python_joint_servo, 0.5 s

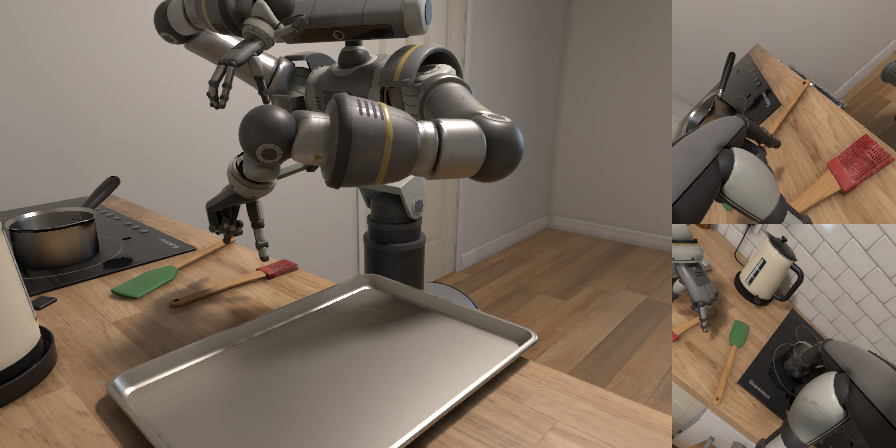R joints 142 26 -82 127 -91 98 -79, 467 5 254, 0 0 -100, 100 0 0, 81, tips 13 -10 103, 18 89 104, 3 90 105, -11 90 102, -24 88 86. L joints 92 54 -67 90 112 -78 -59, 620 205 59, -1 -3 -100, 1 100 -3, 61, tips 13 11 103, 13 -89 104, 5 -37 63, -8 -33 56, -18 -32 51. Torso joints 187. Camera 1010 820 307, -66 -70 -29, -72 69 -3
right.servo_j([2.475, 0.445, -1.431, 2.223, -1.584, 1.702, -1.370])
right.gripper.move(0.081)
right.move_thumb(0.013, -0.010, 0.103)
right.move_index(0.018, 0.089, 0.104)
right.move_middle(0.003, 0.090, 0.105)
right.move_ring(-0.011, 0.090, 0.102)
right.move_little(-0.024, 0.088, 0.086)
left.servo_j([1.612, 0.945, -1.169, 1.572, 1.963, -1.353, -1.021])
left.gripper.move(0.061)
left.move_thumb(0.013, 0.011, 0.103)
left.move_index(0.013, -0.089, 0.104)
left.move_middle(0.005, -0.037, 0.063)
left.move_ring(-0.008, -0.033, 0.056)
left.move_little(-0.018, -0.032, 0.051)
torso.move(0.187)

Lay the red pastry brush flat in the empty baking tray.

left.servo_j([1.655, 0.936, -1.223, 1.557, 1.959, -1.351, -1.052])
left.move_thumb(0.013, 0.010, 0.103)
left.move_middle(0.005, -0.037, 0.062)
left.move_ring(-0.009, -0.033, 0.056)
